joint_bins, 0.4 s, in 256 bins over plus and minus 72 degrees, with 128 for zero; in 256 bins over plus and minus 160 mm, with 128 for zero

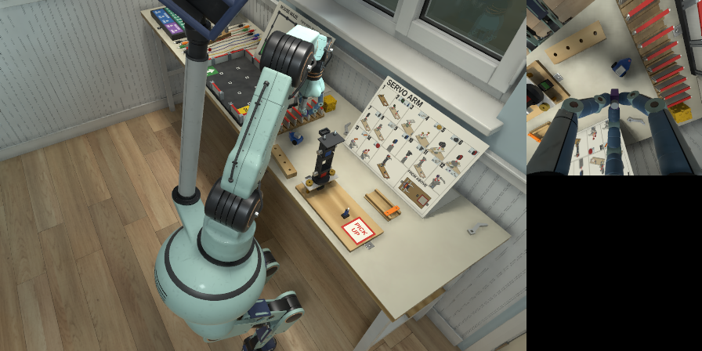R joints -40 19 91 -6 61 8, 381 324 918, -2 2 -100, 82 57 0, 10, tips 0 -12 146, 12 7 146, -11 6 146. Torso joints 145. Base. Camera -228 -527 1734, 30 59 -75, 90 -44 2

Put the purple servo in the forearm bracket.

129 118 124 129 142 120 0 128 128 128 128 128 128 128 128 128 128 128 128 128
